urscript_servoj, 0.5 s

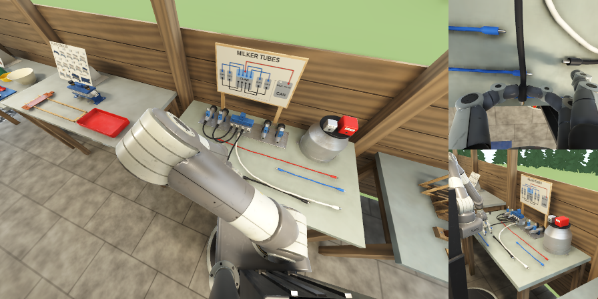R joints -77 43 -44 136 58 26 82, 376 176 47, 9 -11 -99, -35 -93 7, 11, tips 0 -19 157, 30 100 174, 0 15 159, -30 100 174. Torso joints 826. Base. Head 2 56. Camera 11 160 863, 56 2 -83, 3 -100 0
servoj([-1.3376, 0.7465, -0.7679, 2.3805, 1.0115, 0.4521, 1.4341])
rq_move(237)
set_thumb([0.000, -0.019, 0.157])
set_index([0.030, 0.100, 0.174])
set_middle([0.000, 0.015, 0.159])
set_ring([-0.030, 0.100, 0.174])
set_torso([0.826])
set_base([0.000, 0.000, 0.0000])
set_head([0.0348, 0.9780])

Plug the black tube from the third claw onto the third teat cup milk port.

servoj([-1.0859, 0.6534, -0.6713, 2.3828, 0.8960, 0.4156, 1.0249])
rq_move(255)
set_thumb([0.000, -0.003, 0.147])
set_index([0.030, 0.099, 0.175])
set_middle([0.000, -0.011, 0.142])
set_ring([-0.030, 0.099, 0.175])
set_base([0.000, 0.000, -0.0002])
set_head([0.0347, 0.9765])
